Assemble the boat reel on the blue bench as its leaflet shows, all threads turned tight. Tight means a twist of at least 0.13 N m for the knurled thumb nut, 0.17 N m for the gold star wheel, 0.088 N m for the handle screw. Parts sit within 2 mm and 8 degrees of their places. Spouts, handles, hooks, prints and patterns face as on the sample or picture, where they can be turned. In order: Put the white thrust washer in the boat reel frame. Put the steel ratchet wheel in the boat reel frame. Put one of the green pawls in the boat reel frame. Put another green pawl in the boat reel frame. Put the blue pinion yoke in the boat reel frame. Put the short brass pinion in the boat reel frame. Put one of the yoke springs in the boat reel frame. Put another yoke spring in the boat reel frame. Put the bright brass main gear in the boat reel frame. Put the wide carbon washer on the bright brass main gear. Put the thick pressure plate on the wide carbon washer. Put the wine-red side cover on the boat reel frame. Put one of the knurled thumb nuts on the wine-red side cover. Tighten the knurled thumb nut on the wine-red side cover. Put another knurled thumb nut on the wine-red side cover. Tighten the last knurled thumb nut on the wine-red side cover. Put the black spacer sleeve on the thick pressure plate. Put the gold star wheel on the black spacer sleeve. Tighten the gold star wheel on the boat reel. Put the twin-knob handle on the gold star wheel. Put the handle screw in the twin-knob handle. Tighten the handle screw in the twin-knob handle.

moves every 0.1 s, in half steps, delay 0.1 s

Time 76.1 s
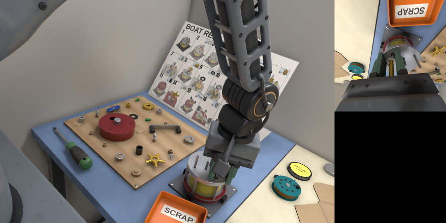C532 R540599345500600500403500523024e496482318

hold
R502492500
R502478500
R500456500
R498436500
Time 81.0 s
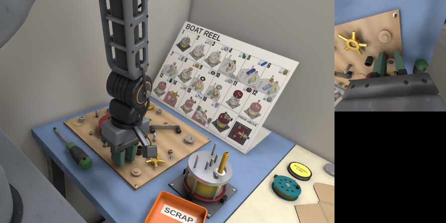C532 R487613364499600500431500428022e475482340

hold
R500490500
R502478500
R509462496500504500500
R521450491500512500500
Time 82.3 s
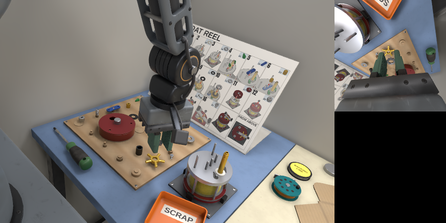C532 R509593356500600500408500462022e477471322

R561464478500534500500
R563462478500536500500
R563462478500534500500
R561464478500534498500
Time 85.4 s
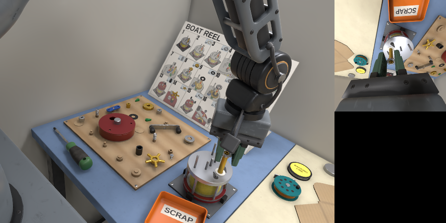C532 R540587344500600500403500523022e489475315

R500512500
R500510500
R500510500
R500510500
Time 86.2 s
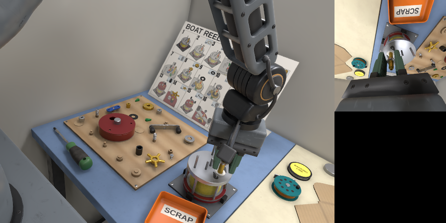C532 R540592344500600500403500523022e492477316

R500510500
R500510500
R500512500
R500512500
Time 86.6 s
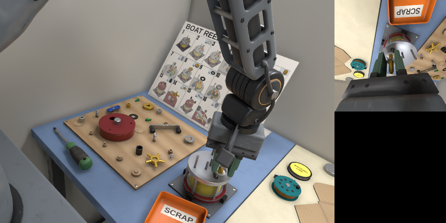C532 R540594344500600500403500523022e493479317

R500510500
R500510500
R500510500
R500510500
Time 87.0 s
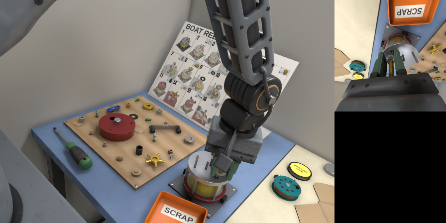C532 R540596344500600500403500523022e494480317

R500510500
R500508500
R502504500
hold
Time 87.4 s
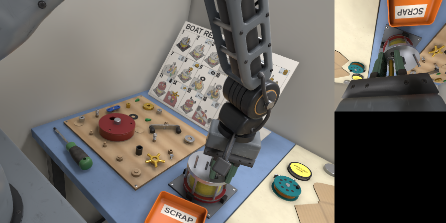C532 R540598345500600500403500523022e495481318

R500500500
hold
hold
R500500500500500500510
R500500500500500500508
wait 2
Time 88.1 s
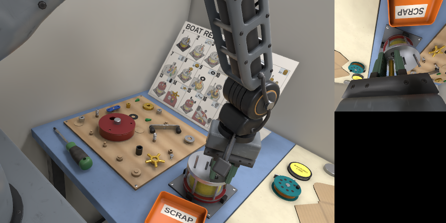C532 R540598344500600500403500523023e495481318

hold
hold
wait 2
R500488500
R500474500
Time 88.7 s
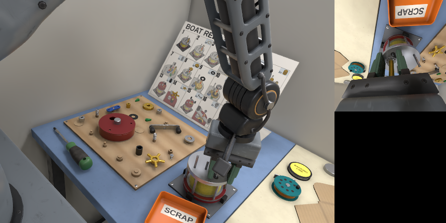C532 R540598344500600500403500523030e495481318

R500454500
R498436500
R492430512500496500500
R484442528500488500500
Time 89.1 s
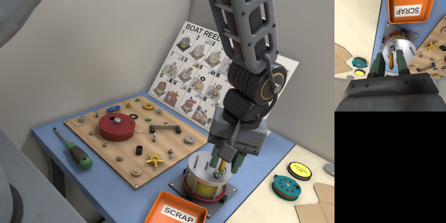C532 R541589345500600500403500523030e491476315

R470476558500480500500
R457508582500472500500
R452524593500468500500
R452526595500466500500
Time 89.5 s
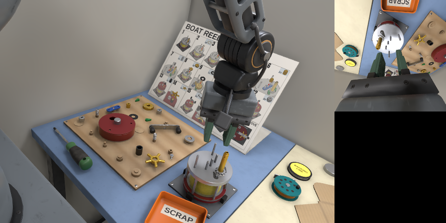C532 R534583356500600500400500509030e485474319

R452526595500466500500
R450526596500466500500
R450526596502466502500
R452526593502466502500
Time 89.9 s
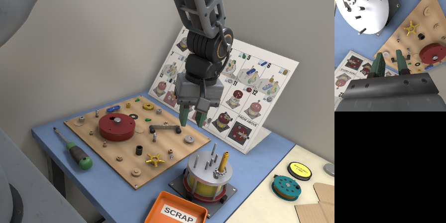C532 R523588377500600499401500483030e482479331

R452526593502466500500
R450526596500468500500
R450526596500468500500
R452526595502466500500
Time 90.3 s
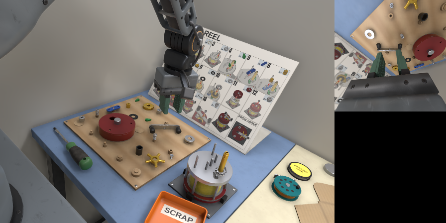C532 R512594398500600499409500459030e479488343

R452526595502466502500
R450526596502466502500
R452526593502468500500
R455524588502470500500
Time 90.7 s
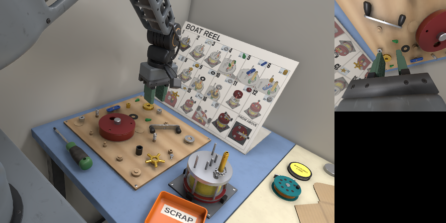C532 R501600419500600500423500437030e474501355

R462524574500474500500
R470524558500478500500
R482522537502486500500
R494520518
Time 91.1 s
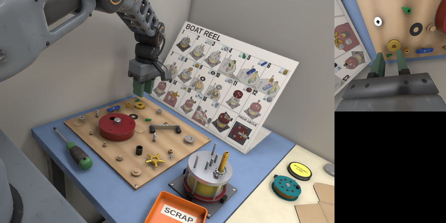C532 R492605435500600499437499422030e469517363

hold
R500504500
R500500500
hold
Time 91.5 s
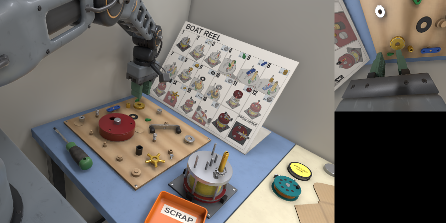C532 R491608437500600500439500421030e469521364

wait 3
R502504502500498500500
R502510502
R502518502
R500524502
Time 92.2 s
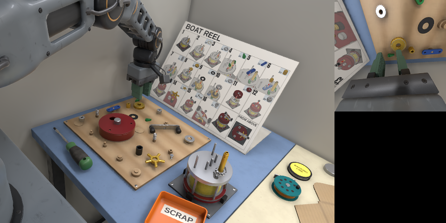C532 R491610438500600500439500420030e469522364

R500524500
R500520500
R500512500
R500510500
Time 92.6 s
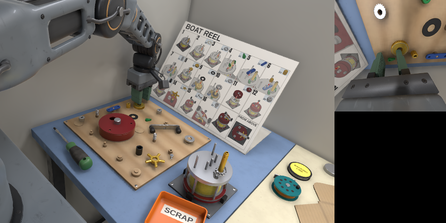C532 R491614438500600500439500420030e469526364

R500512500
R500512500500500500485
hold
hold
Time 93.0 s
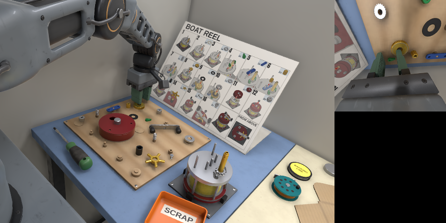C532 R491614438500600500439500420030e469527365

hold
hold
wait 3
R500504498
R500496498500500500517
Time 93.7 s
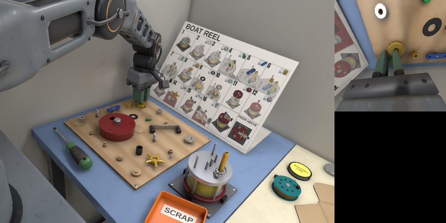C532 R491614438500600500439500420015e469527365

R500486498
R500476500
R500476500
R500482500
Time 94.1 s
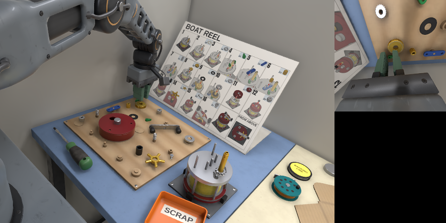C532 R491610438500600500439500420019e469524364

hold
hold
hold
R500498500
hold
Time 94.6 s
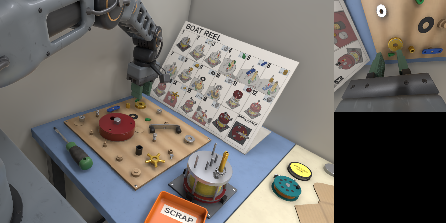C532 R491609438500600500439500420032e469522364

hold
hold
R498500500503500503500
R497498503504500507500
R491492506509500510500
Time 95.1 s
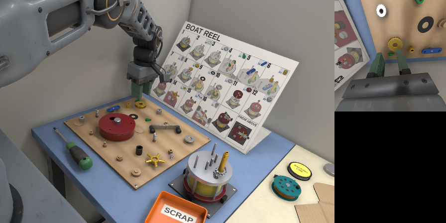C532 R491608438500600500439500420032e469522364

R486490509512500516500
R484488512515500519500
R487492513515500519500
R486496511514500515500
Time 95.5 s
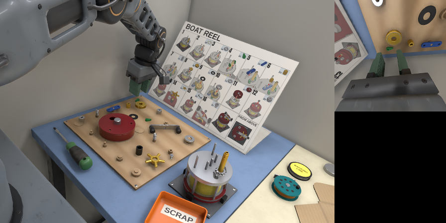C532 R488607440488599509439500420032e471519363

R487502507511500514500
R493506506506500509500
R498512502503500503500
R498510500500500502500
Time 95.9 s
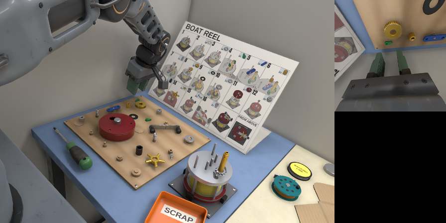C532 R486606441479596516439500421032e472519362

R500502500
hold
hold
hold
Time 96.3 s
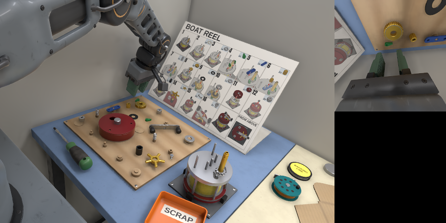C532 R486608442478596517439500421032e472520362

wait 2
R500504500
R502510498
R502518498
R500524500
R500522500
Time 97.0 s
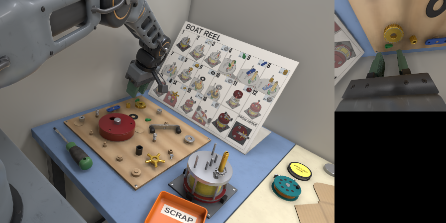C532 R486610441478596517439500421032e472521363

R500518500
R500512500
R500508500
hold
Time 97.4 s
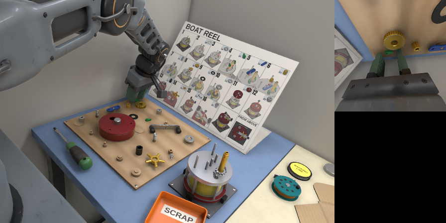C532 R486614441478596517439500421032e472524363

hold
R500500500500500500483
hold
hold
hold
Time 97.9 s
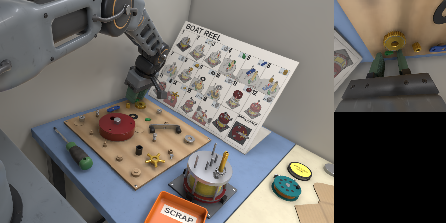C532 R486614441478596517439500421031e472525363

hold
hold
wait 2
R500488500
R500476500
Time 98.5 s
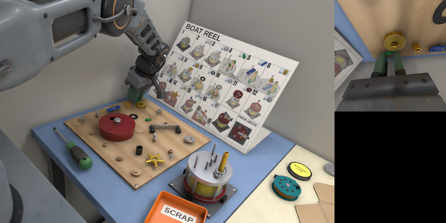C532 R486614441478596517439500421019e472525363

R502456498
R506444490500498500500
R522454460500490500500
R536476426500480500500
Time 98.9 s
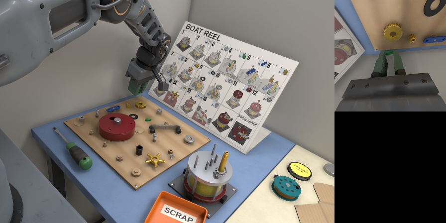C532 R486607441478596517439500421019e472517362

R545490410500474500500
R548498405500472500500
R548502405500472500500
R548502405498474500500
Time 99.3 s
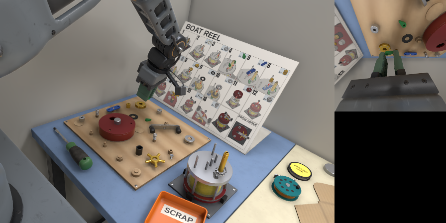C532 R496602423475596513455501411019e478504354

R548502405498474500500
R548502405500472500500
R547508409500474498500
R543516418498476498500
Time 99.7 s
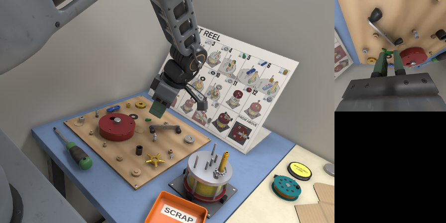C532 R506603402473596508474501404019e485497346

R527536449498484500500
R512550481
R502544498
R500528500
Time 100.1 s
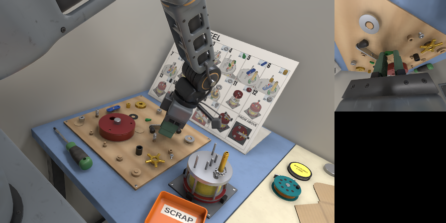C532 R513610390472596504485500401019e490499343

R500512500
hold
hold
hold
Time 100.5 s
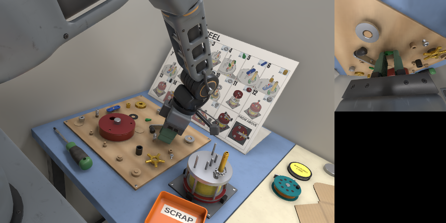C532 R513613390472596504485500401019e491501344

R500500500
R500502500
R500504500
R500504500
R500504500
hold
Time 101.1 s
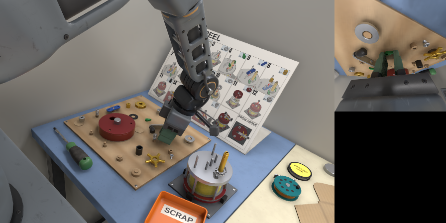C532 R513614390472596504485500401019e491502344

hold
R500500500500500500510
R500500500500500500509
hold
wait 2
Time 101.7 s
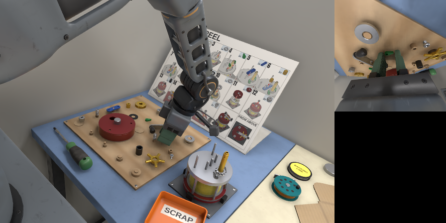C532 R513614390472596504485500401029e491502345

hold
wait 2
R500490500
R500478500
R500464500500508498500
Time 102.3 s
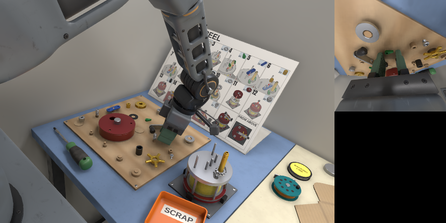C532 R513614390472596504485500401028e491501344

R502458500499518496495
R503470503499526496500
R503488505499532496500
R503498505499536496500
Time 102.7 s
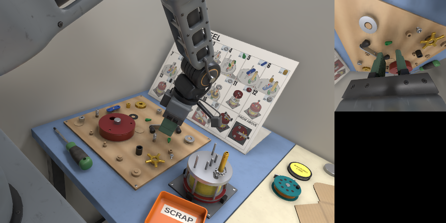C532 R513606391476597508470500405028e489495342

R505498503497536495500
R505498503497536495500
R503500503497536497500
R503500503497536497500
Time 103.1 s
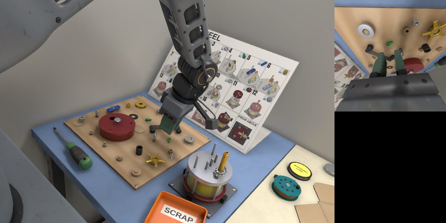C532 R514606391482598512445500417023e488493341

R505498503497536495500
R505498503495536495500
R505498503495536497500
R505500503495536497500
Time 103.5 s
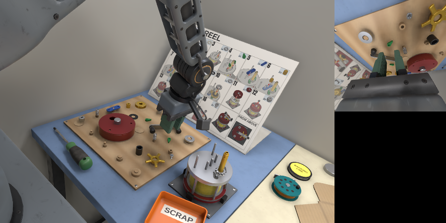C532 R515605392489599513424500435023e486492341

R505500503495536497500
R503498503495536497500
R502498502495536497500
R502498502495536497500
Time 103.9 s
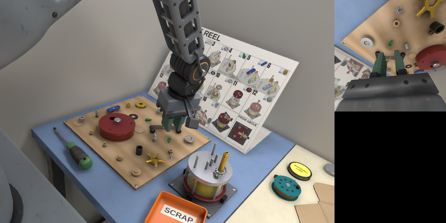C532 R516605393495599512409500458023e485491342

R504498501494536499500
R504498501494536499500
R504500501496538499500
R503500503496538499500
